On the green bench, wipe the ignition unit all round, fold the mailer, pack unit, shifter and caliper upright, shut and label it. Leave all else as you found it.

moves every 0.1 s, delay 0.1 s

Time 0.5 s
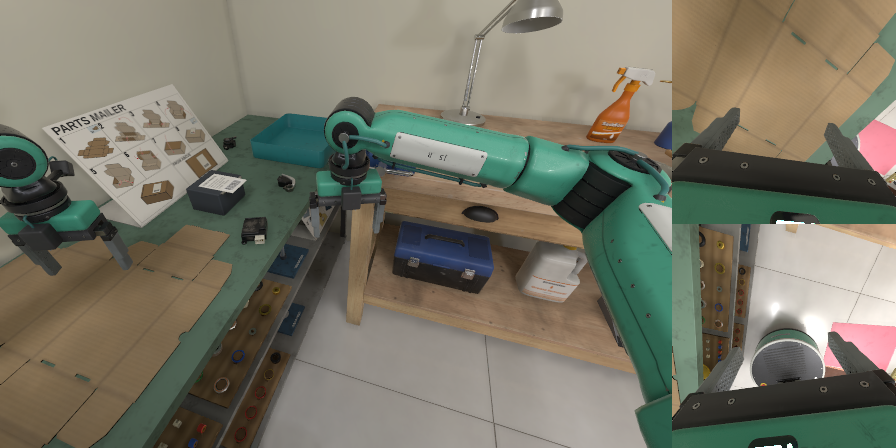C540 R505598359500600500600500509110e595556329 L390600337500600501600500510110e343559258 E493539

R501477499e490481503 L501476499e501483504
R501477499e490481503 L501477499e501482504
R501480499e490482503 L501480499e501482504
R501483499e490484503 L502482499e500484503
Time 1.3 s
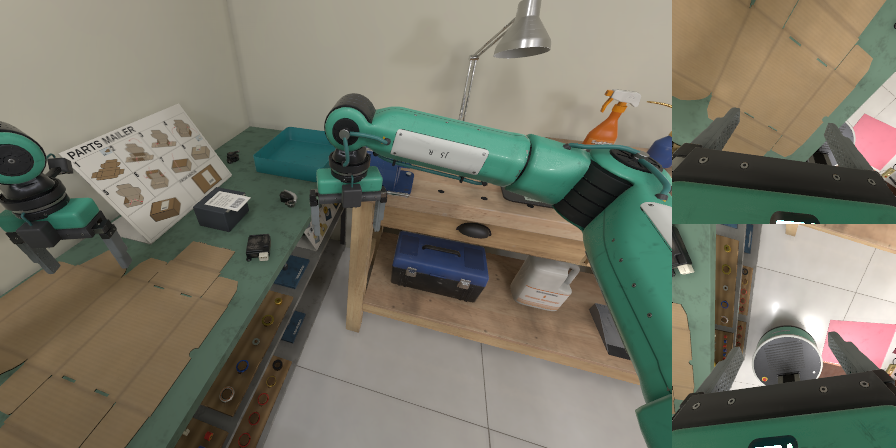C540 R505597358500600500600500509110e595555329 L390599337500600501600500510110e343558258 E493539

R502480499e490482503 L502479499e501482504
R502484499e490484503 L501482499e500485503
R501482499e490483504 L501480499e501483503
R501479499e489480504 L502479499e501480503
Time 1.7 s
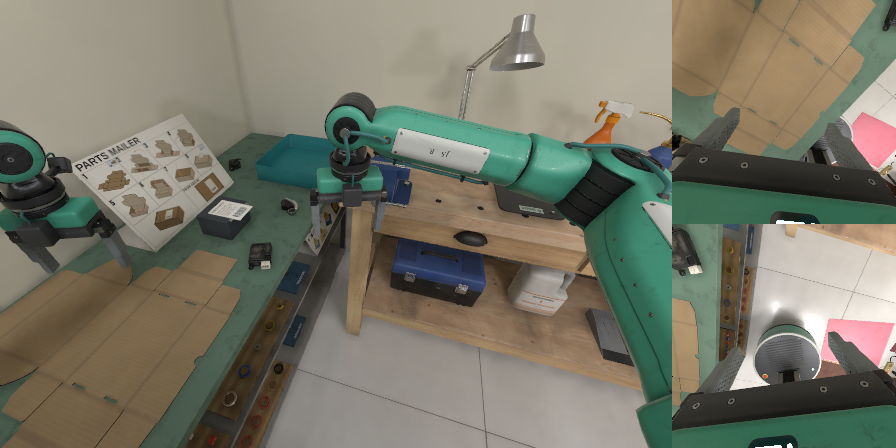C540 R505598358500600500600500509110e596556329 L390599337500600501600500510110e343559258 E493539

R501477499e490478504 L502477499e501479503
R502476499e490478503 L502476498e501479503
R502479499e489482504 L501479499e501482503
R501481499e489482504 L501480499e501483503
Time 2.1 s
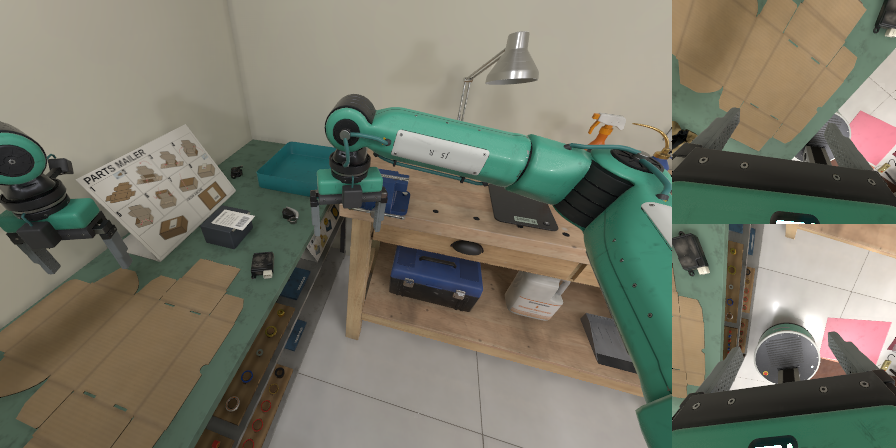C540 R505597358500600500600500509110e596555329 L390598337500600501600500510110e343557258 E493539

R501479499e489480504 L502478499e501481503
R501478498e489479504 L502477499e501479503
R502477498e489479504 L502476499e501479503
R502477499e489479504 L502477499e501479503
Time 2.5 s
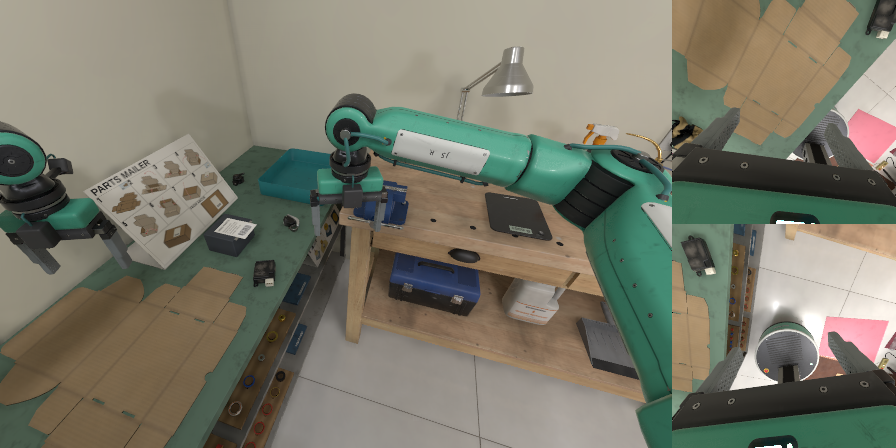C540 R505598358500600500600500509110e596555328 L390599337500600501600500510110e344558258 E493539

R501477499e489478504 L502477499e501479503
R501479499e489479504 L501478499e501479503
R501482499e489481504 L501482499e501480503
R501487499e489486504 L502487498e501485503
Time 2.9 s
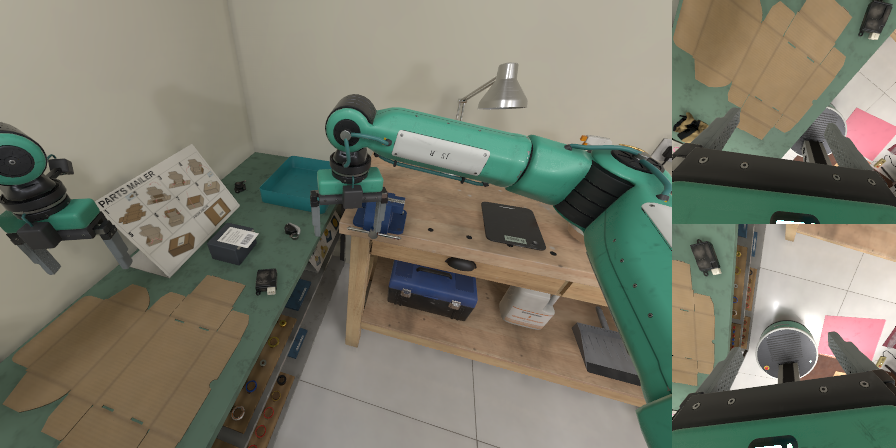C540 R505598358500600500600500509110e596556328 L390600337500600501600500510110e344558258 E493539

R501493498e489492504 L502492498e501491502
L501496499e501498503
R502499499 Le501502503
hold
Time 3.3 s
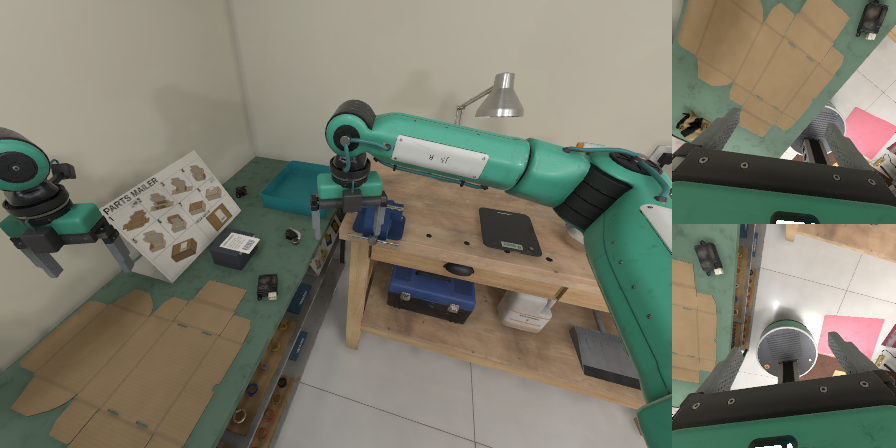C540 R505599358500600500600500509110e596557328 L390601337500600501600500510110e343559257 E493539

hold
hold
hold
B502498505
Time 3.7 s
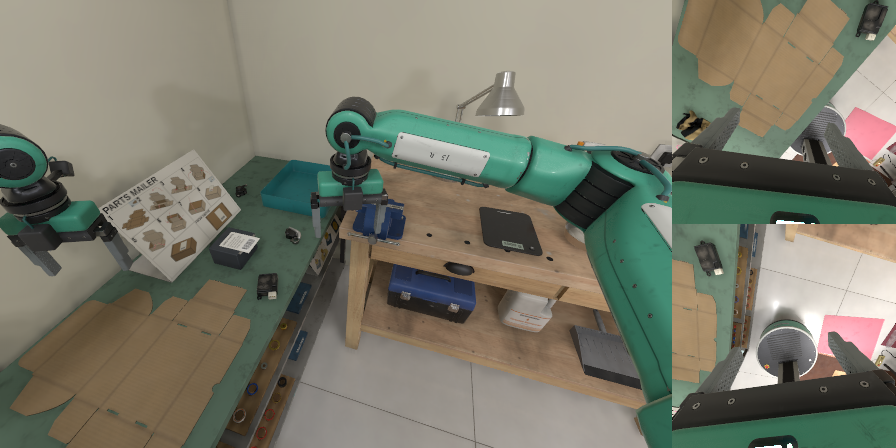C540 R505598358500600500600500509110e596557328 L390600337500600501600500510110e344558257 E493539

B505495513
B509491522
B513488531
B517485539
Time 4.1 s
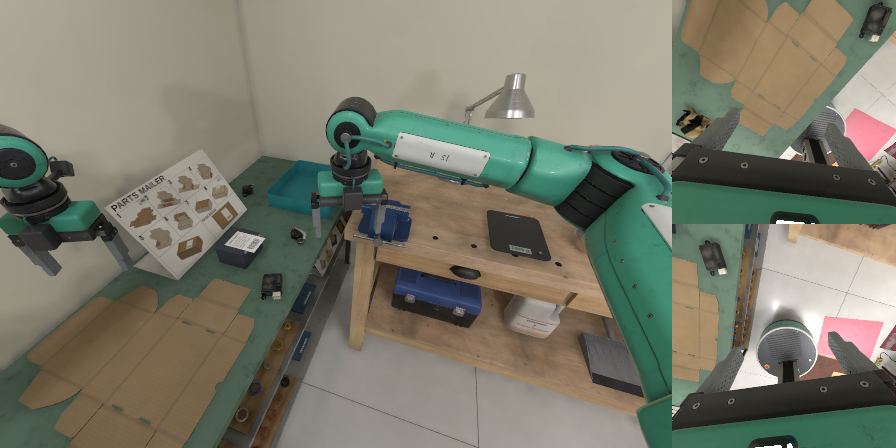C540 R505598358500600500600500509110e596557331 L391600337500600501600500510110e344558257 E493539

B520481548
B523478555
B525476560
B528475566
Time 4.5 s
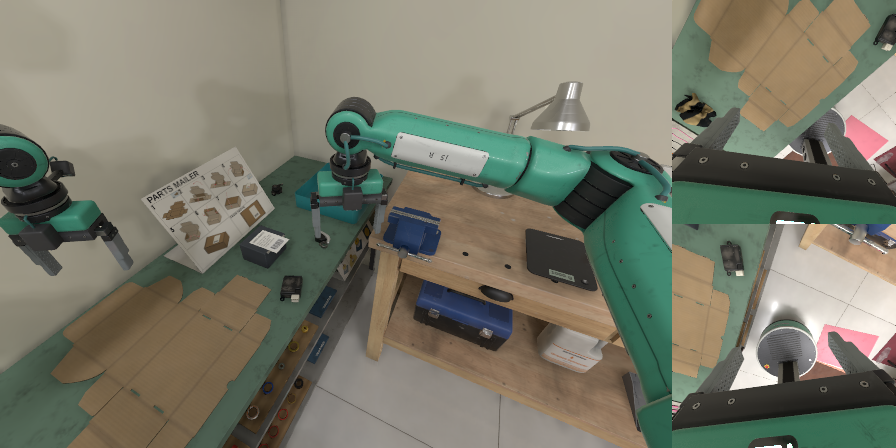C539 R504598360499600501600501509110e590557336 L389599339499600501600500509110e340559259 E493539

B531474573
B534472577
B535471580
B535470582
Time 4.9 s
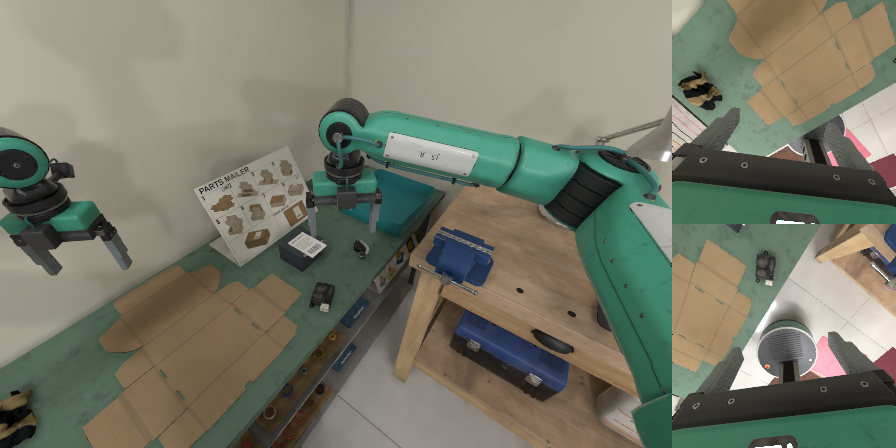C539 R503599360500600500600500509110e591557331 L388600339500600500600500510110e341559260 E493539

B536469583
B536468584
B536469584
B535470582
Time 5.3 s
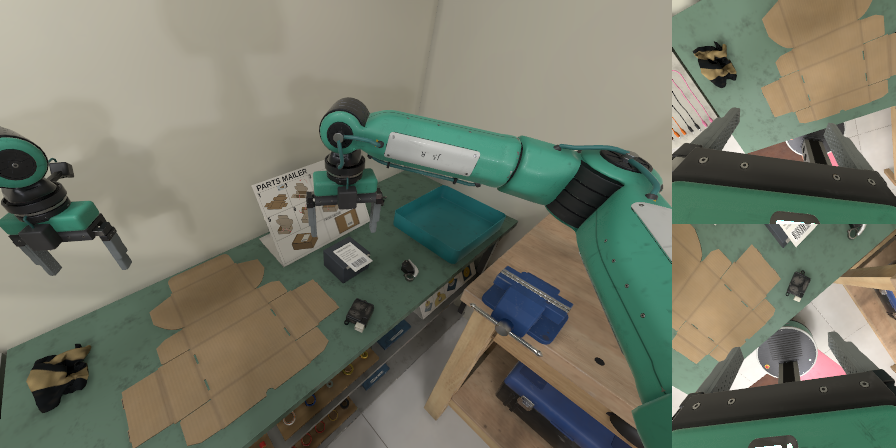C539 R503599361500600500600500509110e589557336 L388600339500600501600500510110e341559257 E493539

B534471579
B532472575
B531473571
B528475566
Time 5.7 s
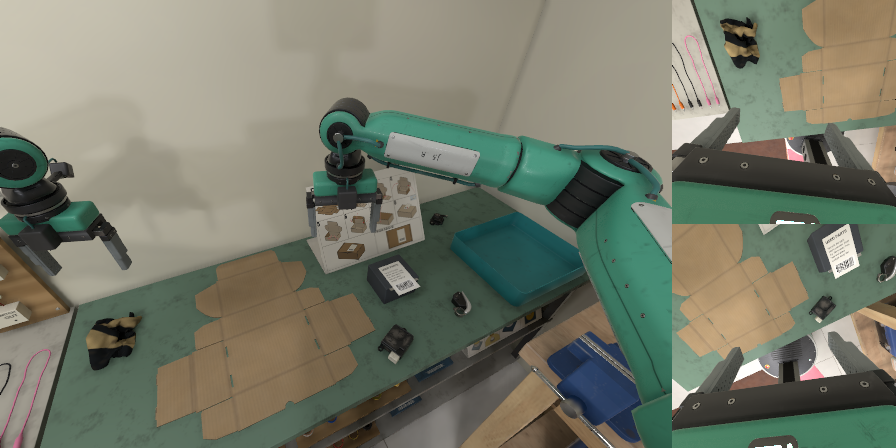C539 R503599360500600500600500509110e589557335 L388600339500600501600500510110e341559257 E493539

B525477560
B522480553
B519483546
B516486538
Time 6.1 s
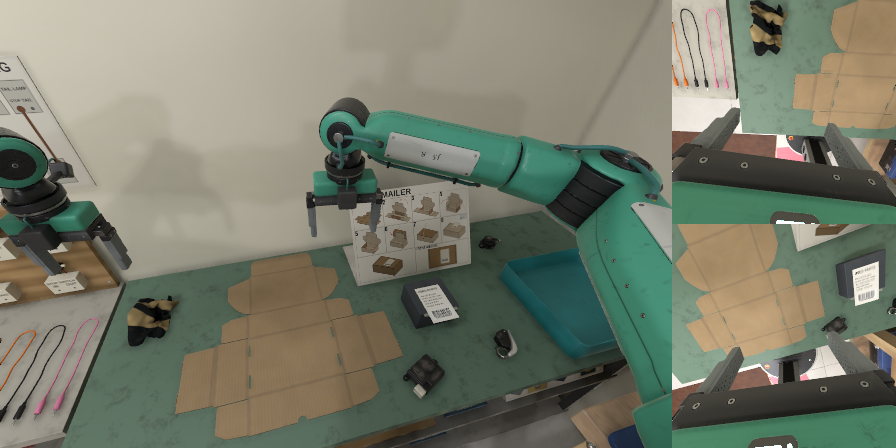C539 R503599360500600500600500509110e591557331 L388600339500600501600500510110e341559259 E493539

B512488529
B509492520
B505496511
hold
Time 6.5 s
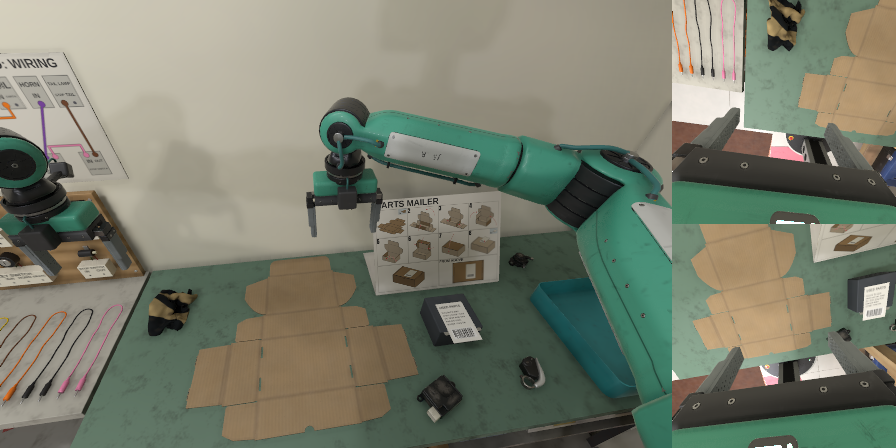C539 R503599360500600500600500509110e591557331 L388600339500600501600500510110e340559259 E493539

hold
hold
hold
L502499500
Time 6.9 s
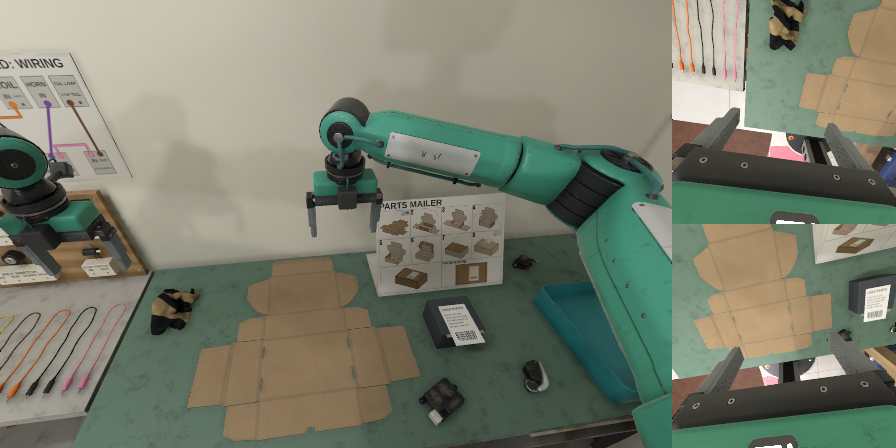C539 R503599360500600500600500509110e591557332 L388600339500600501600500510110e341559260 E493539

hold
hold
hold
E503506
E513523
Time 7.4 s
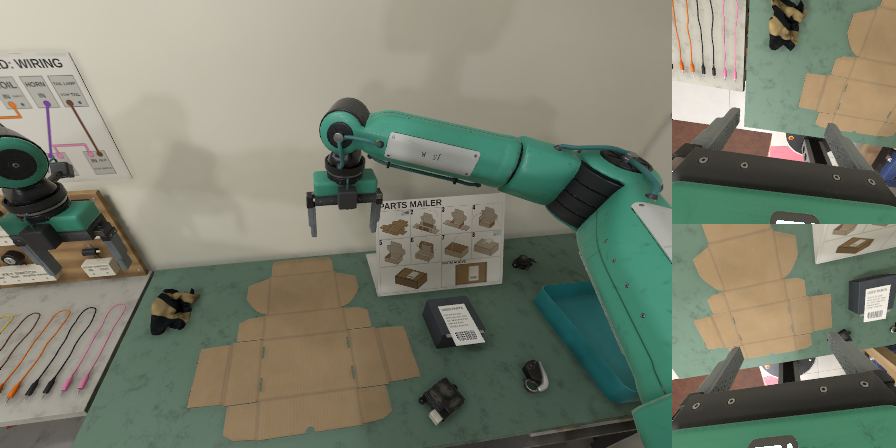C539 R503599360500600500600500509110e591557331 L388600339500600501600500510110e341559260 E494539

E524541
E528547
E521535
hold
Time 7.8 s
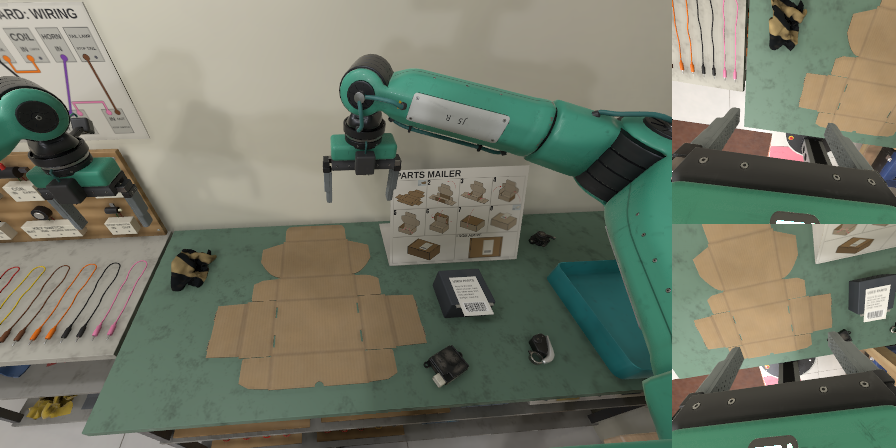C548 R515595361500600500600500500110e600553324 L398597350500600501600500501110e344555275 E499548

hold
hold
hold
hold
hold
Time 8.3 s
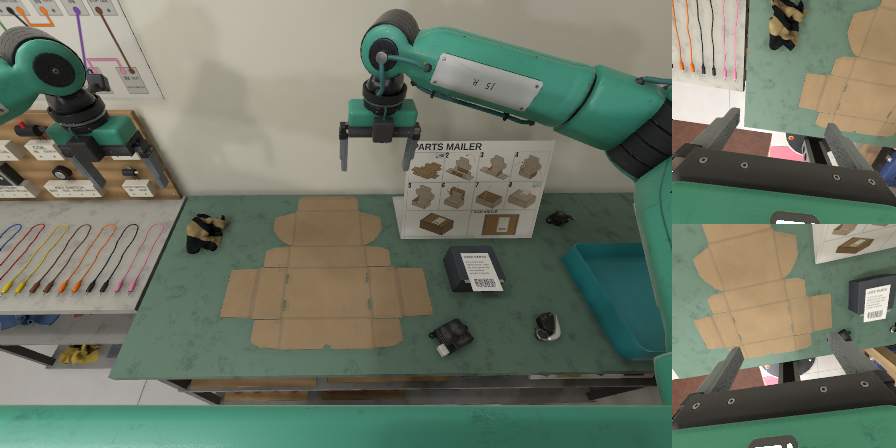C551 R518594360500600500600500498110e602552322 L401596353500600501600500498110e346554279 E500550

B500502500
B500511500
B501526501
B502539501
B502546501
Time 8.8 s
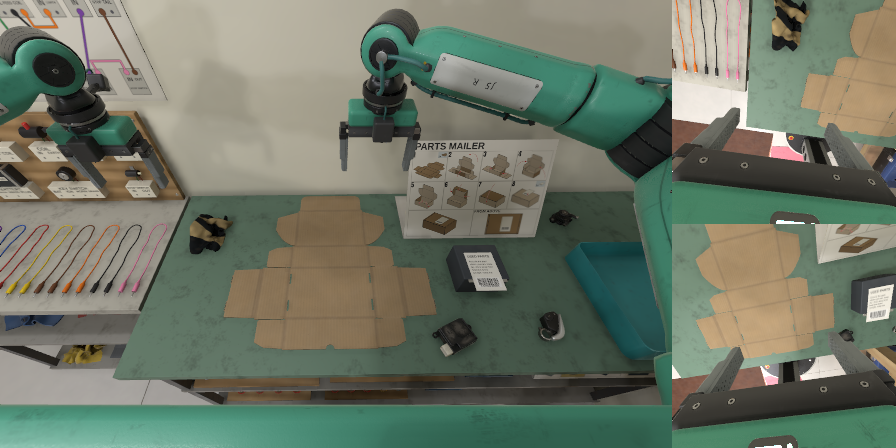C551 R517594361499600500600501498110e597552322 L401595353499600501600501498110e341554280 E500550

B502545502
B501535501
B501519501
hold
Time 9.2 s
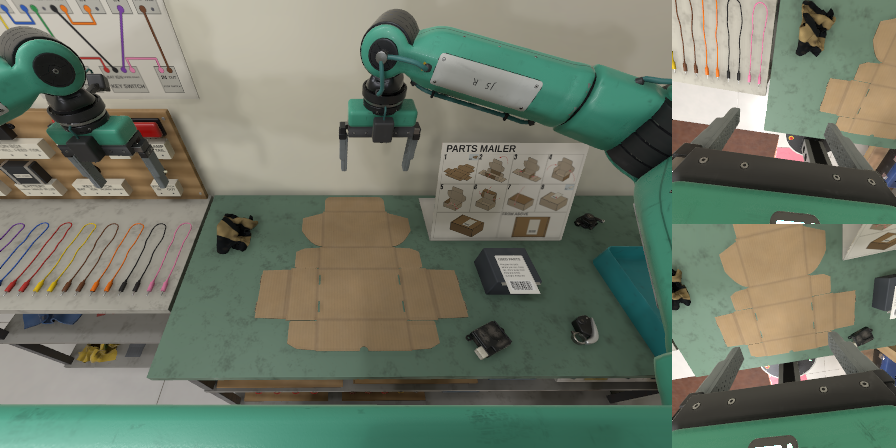C551 R519594360501600500600499498110e605552321 L402597353501600500600499498110e348554279 E500550

hold
hold
hold
hold
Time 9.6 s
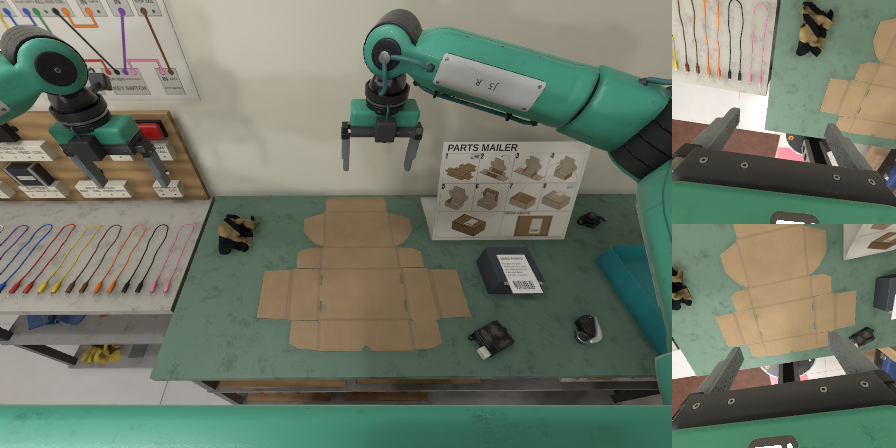C551 R518595361499600500600501498110e601552322 L401595353500600501600500498110e344554279 E500550

hold
hold
hold
L502498499
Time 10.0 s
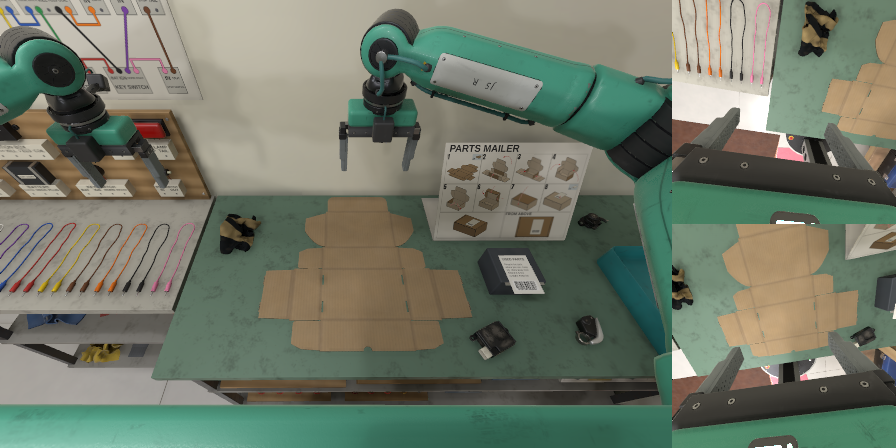C551 R518594360500600500600500498110e603552322 L402596353500600501600500498110e346554279 E500550

R499500497499500501500
R496502495498501504500
R494505492496502507500e503506499
R492507488494502510500e507506497
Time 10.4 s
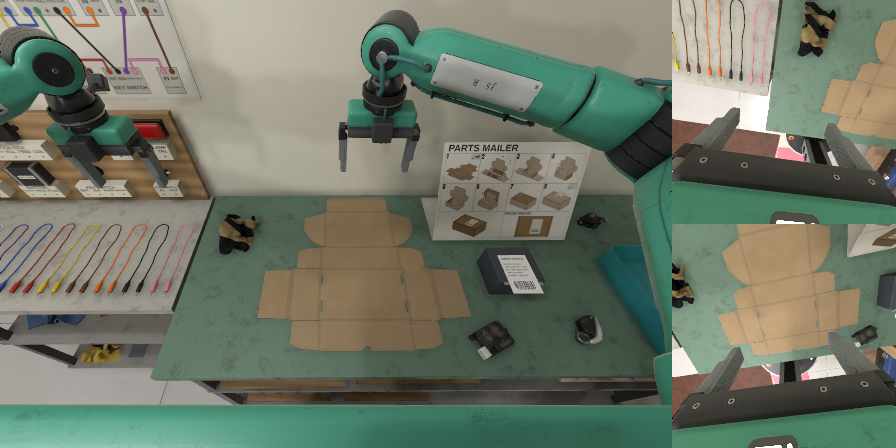C551 R517595359496600498600504497110e604554321 L401596353500600501600500498110e346554279 E500550

R489507484492504514500e509508496
R486507481489506517500e513512494
R483505479487507520500e515517493
R481501478485509523500e517519491
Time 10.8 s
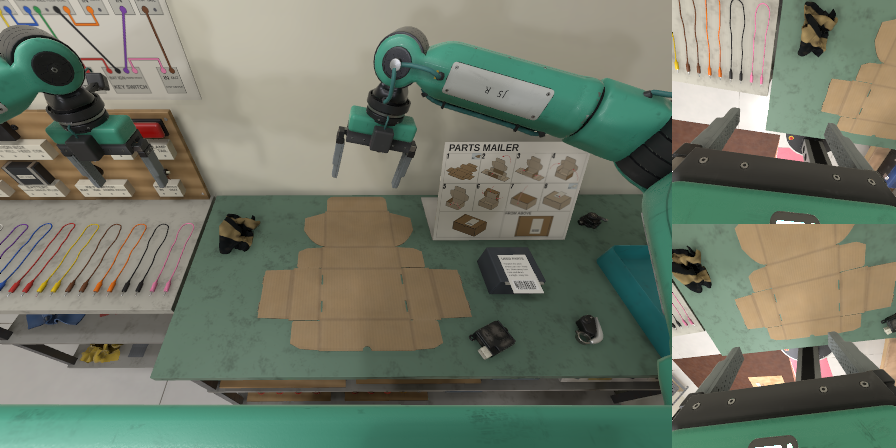C551 R510599352471594484595527486110e609558318 L401596353500600501600500498110e346554279 E500550

R480496477482512525500e520521488
R481489479480516527500e521521486
R482483484477519528500e524520483
R486479490475522529500e524522481
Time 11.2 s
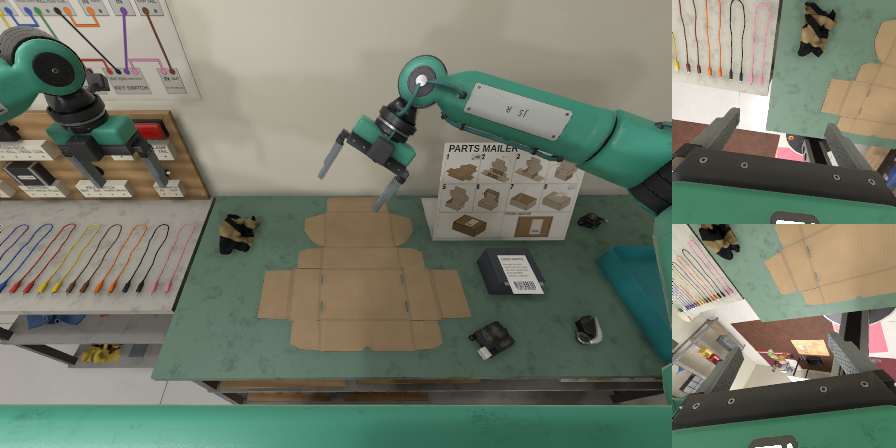C551 R502596345438573472577550461110e618567312 L401596353500600501600500498110e346555279 E500550

R491473499472525529500e526521478
R499471509470528528500e525523476 L501499499
R508473521468531527500e526522473
R518477531465534525500e526519471
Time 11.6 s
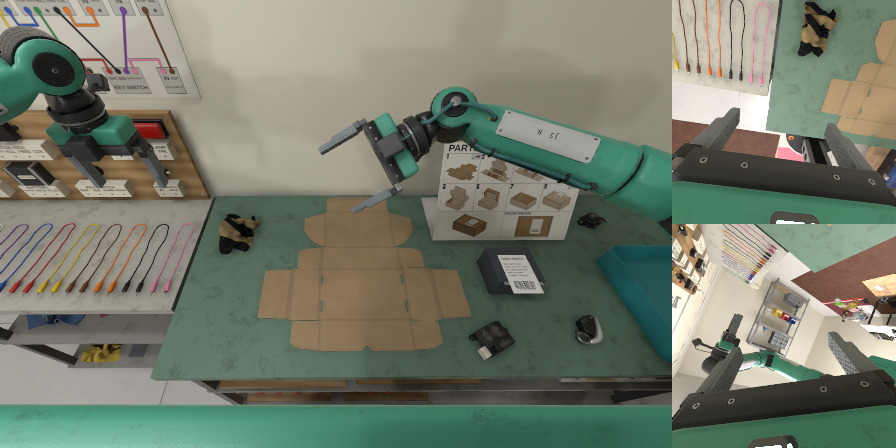C551 R500584348404524485525544414110e629574302 L401596353500600501600500498110e346554279 E500550

R529486539463536523500e525518469
R540498544461538521500e526515466
R551514546459539518500e524514465
R561530543457539515500e523512464
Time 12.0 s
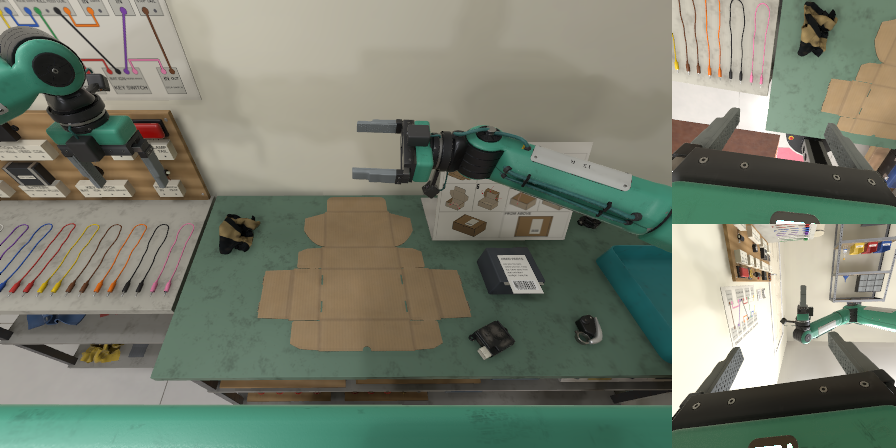C551 R516583366406499534467489406110e640580288 L401596353500600501600500498110e345554279 E500550

R568545535457538513500
R572557523457537510500e520505464
R573568508456536507500e518500466
R572575490455534504500e517497466
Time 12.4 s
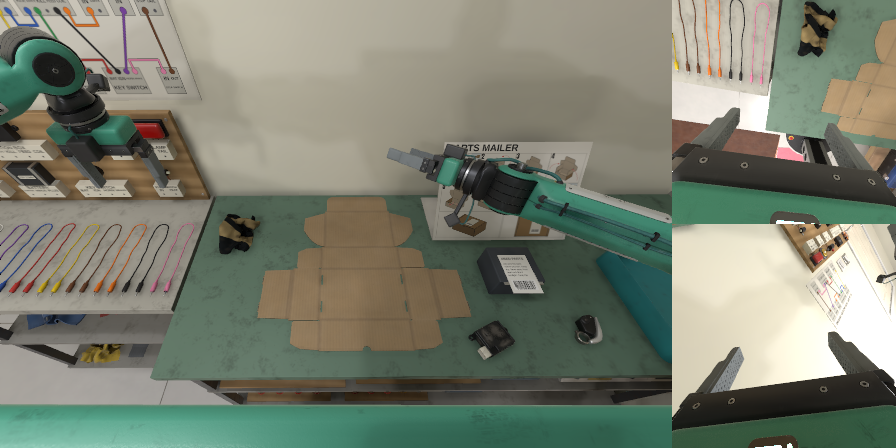C551 R545607376435522573435435461110e648582272 L401596353500600501600500498110e345554279 E500550

R569576474456532502500e515496467
R564573459457529500500e513493470
R557568446458527499500e511493472
R550560437460524498500e510491474
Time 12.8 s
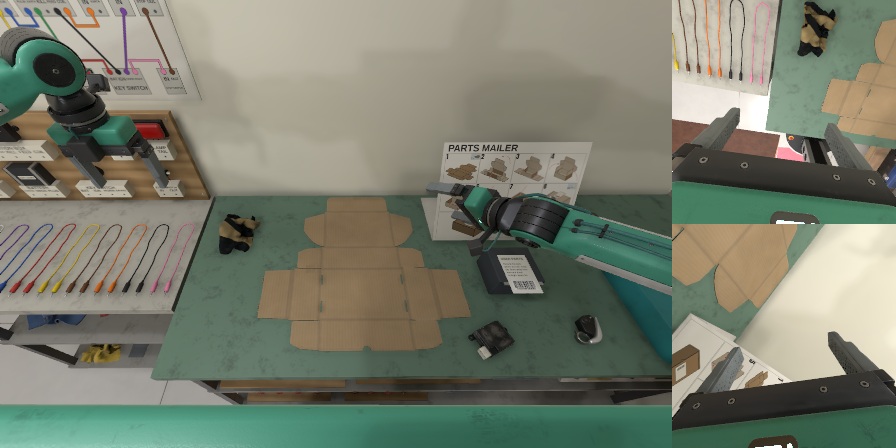C551 R572638360465566566436432534110e654579258 L401596353500600501600500498110e345554280 E500550

R543550431462520497500e508490477
R537539429465517497500e506489480
R530529431468515497500e505491482
R524520435471513496500
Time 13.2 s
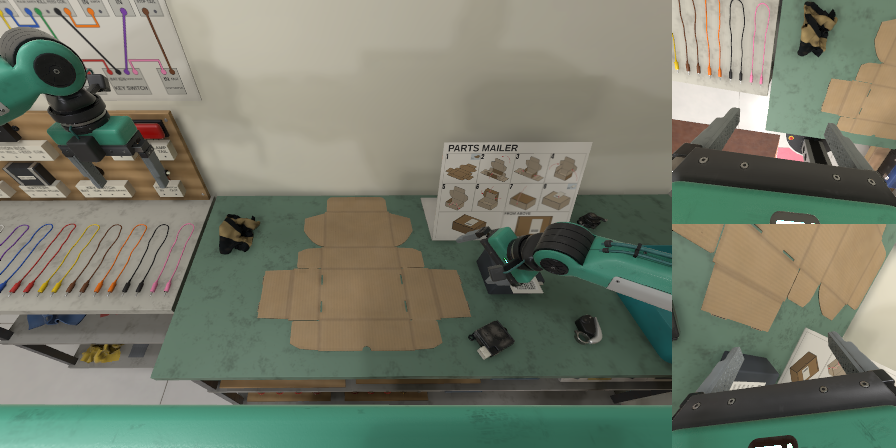C551 R586655335480591536448459574110e657574248 L401596353500600501600500498110e345555280 E500550

R518513441474510497500
R514508449478508497500
R510504458482506498500
R507501469487504499500
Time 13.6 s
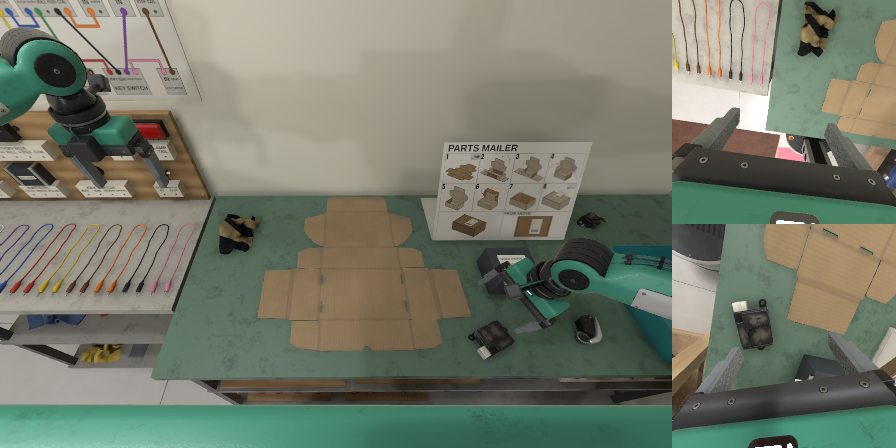C551 R593660311486599505459490590110e658571243 L401596353500600501600500498110e345555280 E500550

R504500480492502499500
R502499489496501499500
R501499496
hold
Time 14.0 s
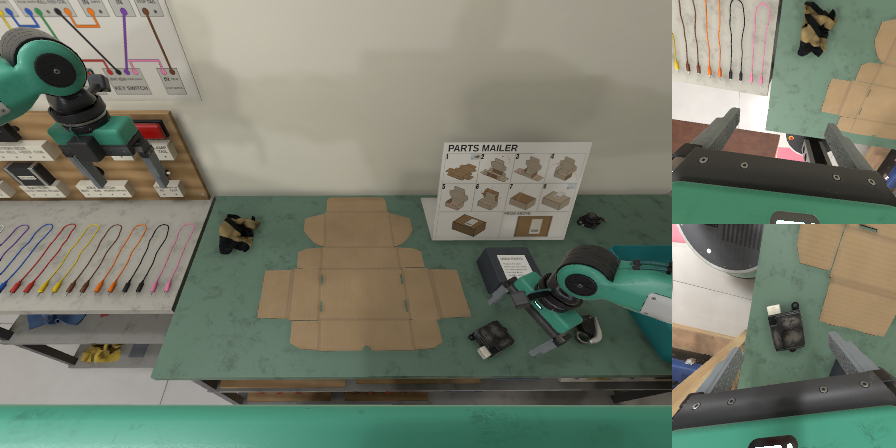C551 R595660304487599495461500592110e658570242 L401596353500600501600500498110e345555280 E500550

hold
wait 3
R499498499
hold
R500499499
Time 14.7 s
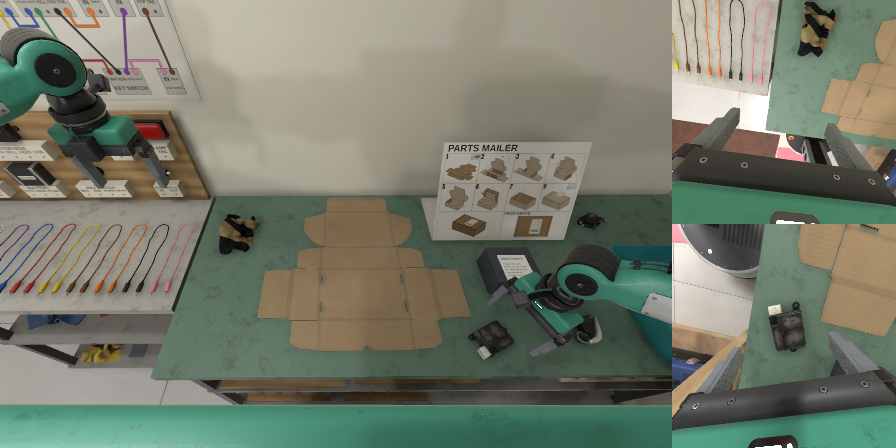C551 R594660304487599495461500592110e658570242 L401596353500600501600500498110e345555280 E500550

hold
L501501500500500500493
L506516509502499500500
L511534521503499500489
L514544527503499500500
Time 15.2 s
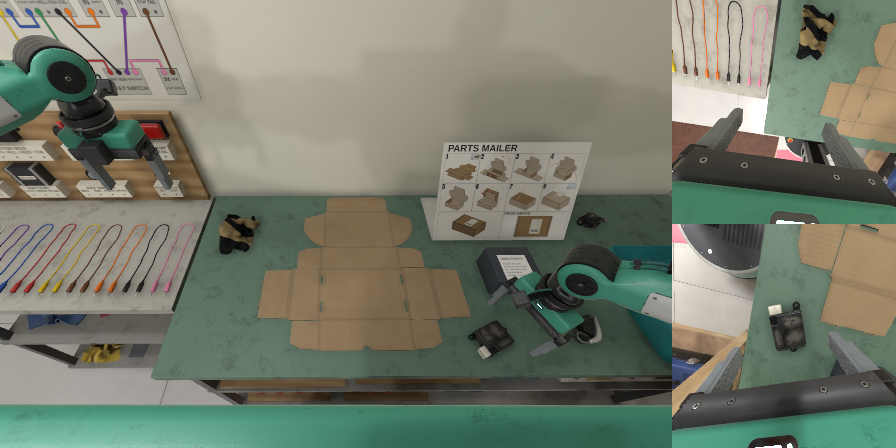C550 R594660304487599495461500592110e658570242 L404603358500600503600500499095e347557284 E500550

L516545528504499500492
L516545528505499500500
L515545527505499500493e516513524
L515544527505499500500
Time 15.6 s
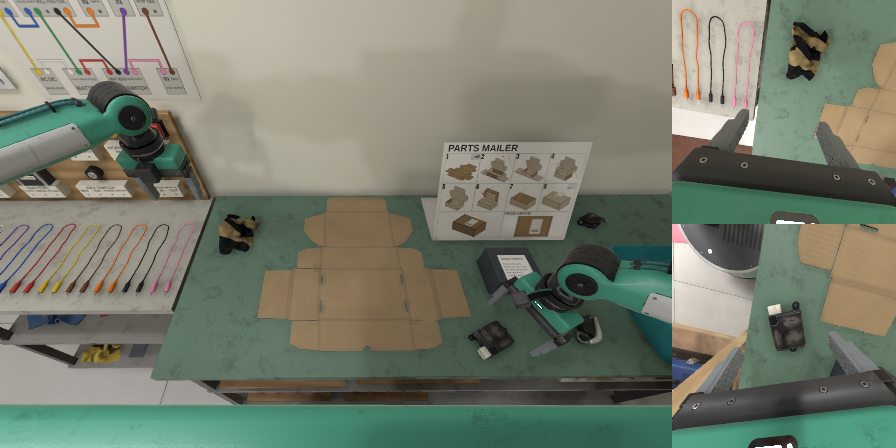C551 R594659304487599495461500592110e658570241 L410622370500600508600500500080e353562293 E500550

L515543528505499500493
L515545528504498500500
L515545528505498500492
L515544528505499500500
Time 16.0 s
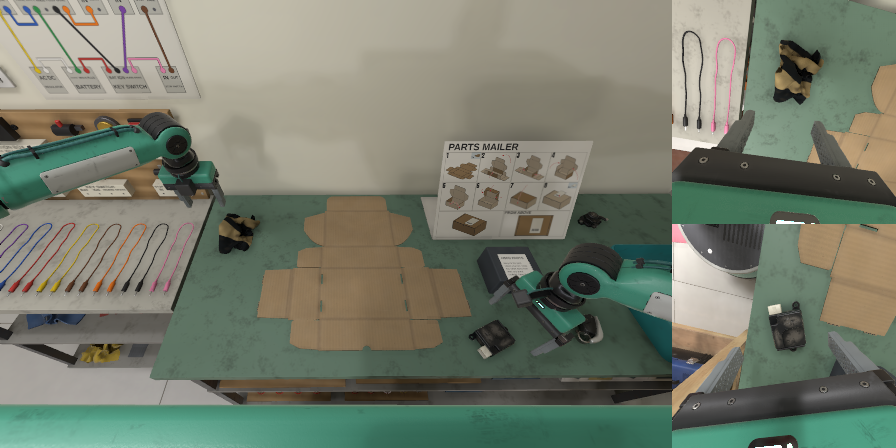C551 R594659304487599495461500592110e658569241 L417641382499599513600501503065e362570302 E500550

L514542526505499500500e524519520
L510528517
hold
hold
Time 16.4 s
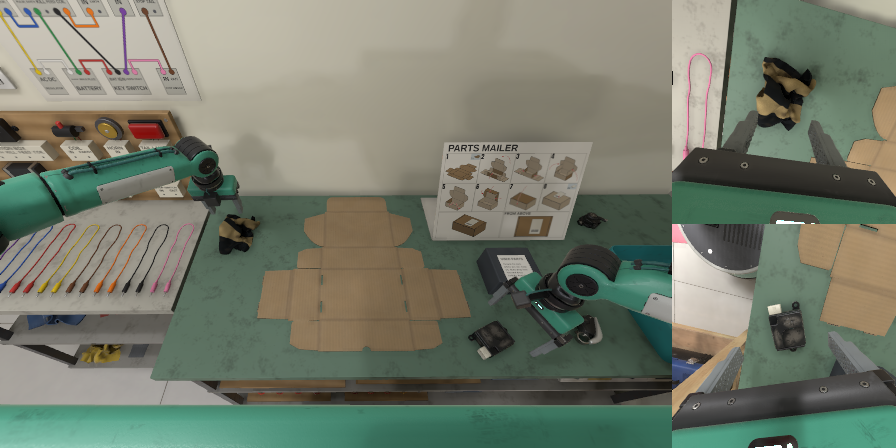C551 R594660304487599495461500592110e658570241 L421654389499599517600501504065e368577307 E500550

hold
hold
hold
L499499500
